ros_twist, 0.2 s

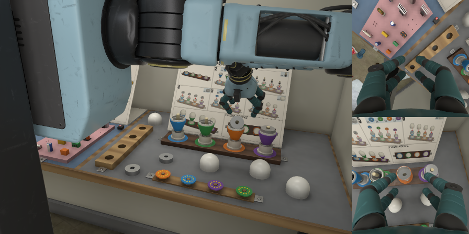R 490 -309 179, 57 -5 -82, -7 -100 1, 54, tips 19 -35 131, 19 35 131, -19 35 131, -19 -35 131. L 397 148 203, 1 0 -100, 70 -71 0, 19, tips 19 18 131, 19 -18 131, -19 -18 131, -19 18 131. Base. Camera -332 -390 469, 87 31 -38, 34 -94 1

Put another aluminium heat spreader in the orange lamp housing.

right_twist: {linear: {x: 0.085, y: 0.038, z: -0.035}, angular: {x: 0.02, y: -0.03, z: 0.96}}
right_gripper: {position: 0.054}
right_thumb: {thumb_x: 0.000, thumb_y: 0.000, thumb_z: 0.000}
right_index: {index_x: 0.000, index_y: 0.000, index_z: 0.000}
right_middle: {middle_x: 0.000, middle_y: 0.000, middle_z: 0.000}
right_ring: {ring_x: 0.000, ring_y: 0.000, ring_z: 0.000}
left_twist: {linear: {x: 0.000, y: 0.000, z: 0.000}, angular: {x: 0.00, y: 0.00, z: 0.00}}
left_gripper: {position: 0.019}
left_thumb: {thumb_x: 0.000, thumb_y: 0.000, thumb_z: 0.000}
left_index: {index_x: 0.000, index_y: 0.000, index_z: 0.000}
left_middle: {middle_x: 0.000, middle_y: 0.000, middle_z: 0.000}
left_ring: {ring_x: 0.000, ring_y: 0.000, ring_z: 0.000}
cmd_vel: {linear: {x: 0.000, y: 0.000}, angular: {z: 0.00}}
